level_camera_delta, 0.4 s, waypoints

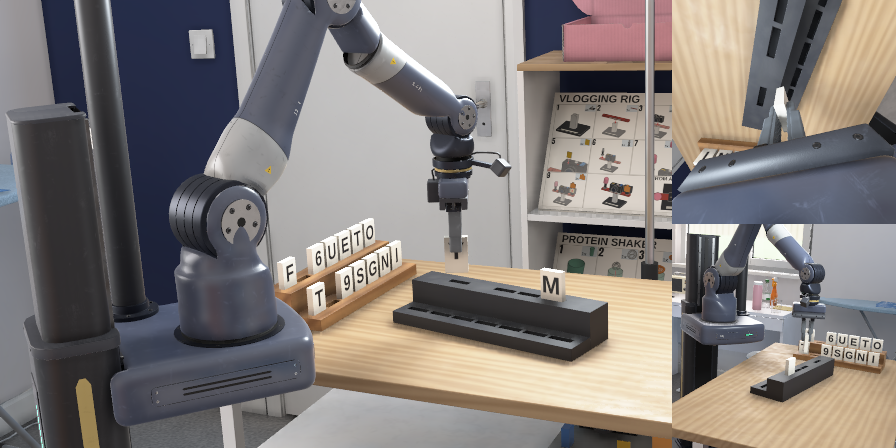R 171 522 1834, -1 100 0, -13 0 -99, 11. Base. Camera 1472, -2 25 97, 100 7 0

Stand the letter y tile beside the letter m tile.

R594507460500555499489 B500500500
